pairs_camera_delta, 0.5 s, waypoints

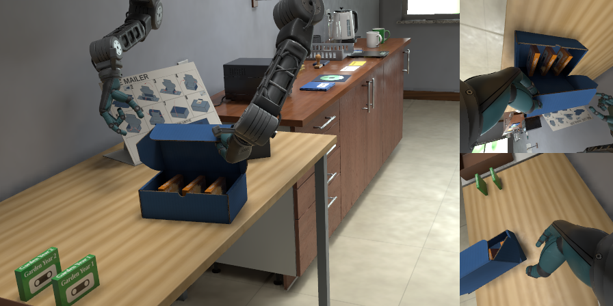R -275 -83 1694, 73 68 2, -67 73 -16, 33, tips 15 13 124, 15 80 125, 6 43 74, -10 40 66. L -28 -41 1529, -44 -38 81, -13 -87 -48, 0, tips 15 -40 124, 21 -52 125, 2 -51 125, -12 -50 122. Base. Camera 644, -7 -95 -31

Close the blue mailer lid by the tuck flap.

R: position x=+0 y=+0 z=-1 grip=+1 thumb thumb_x=+0 thumb_y=-2 thumb_z=+0 index index_x=+0 index_y=+0 index_z=+0 middle middle_x=+0 middle_y=+0 middle_z=+0 ring ring_x=+0 ring_y=-1 ring_z=+0 | L: position x=+0 y=-6 z=-1 rotation rx=-6.2 ry=-0.3 rz=+2.5 thumb thumb_x=+0 thumb_y=-7 thumb_z=-2 index index_x=+0 index_y=+3 index_z=-1 middle middle_x=+1 middle_y=+2 middle_z=-1 ring ring_x=+0 ring_y=+1 ring_z=+0 | base forward=+0 left=+0 turn_left=+0.0
